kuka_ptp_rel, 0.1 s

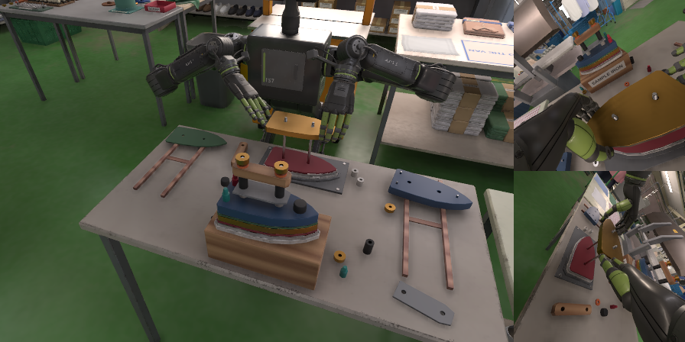R joints 78 33 -52 123 78 -85 8, 401 -32 134, 22 -3 -97, 31 95 4, 17, tips 55 104 75, 27 130 107, 6 141 115, -16 142 101, -40 126 81. L joints 98 63 -67 127 78 -93 67, 421 222 162, 1 -9 -100, -100 -6 -1, 66, tips 14 -6 124, 20 -88 126, 4 -84 125, -13 -82 122, -28 -83 109. Torso joints 234. Base. Camera 1231 305 667, -72 -26 -64, -34 94 0

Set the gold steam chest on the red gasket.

R: PTP_REL {A1 -1.10, A2 0.38, A3 -0.53, A4 0.46, A5 -1.02, A6 0.74, A7 -0.22}
R: GRIP(20.1)
R: SET_index({index_x -1.2, index_y -0.4, index_z 0.0})
R: SET_ring({ring_x -1.0, ring_y 0.1, ring_z -0.1})
L: PTP_REL {A1 -1.11, A2 0.48, A3 -0.44, A4 0.67, A5 -1.03, A6 0.86, A7 0.18}
L: GRIP(50.8)
